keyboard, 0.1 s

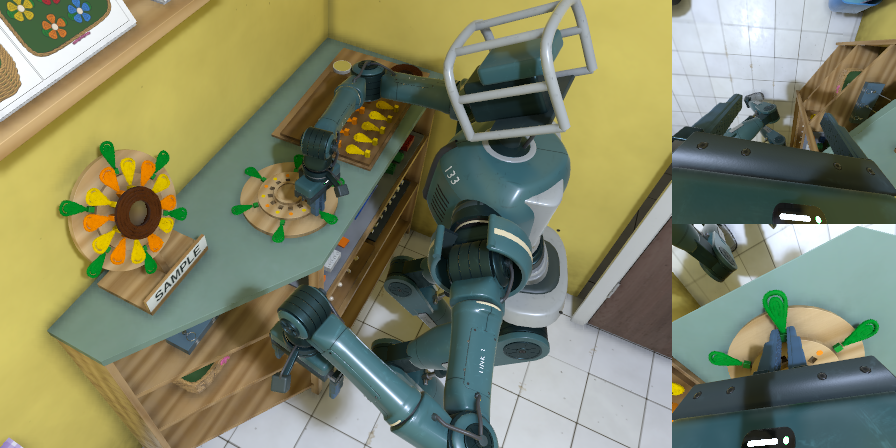R -19 1005 856, -1 100 -1, -62 -1 -79, 10. L -27 905 399, 0 100 1, -80 0 60, 110. Base. Camera 1840, 2 78 63, 100 -3 0

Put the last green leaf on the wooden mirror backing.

R> f2 x10
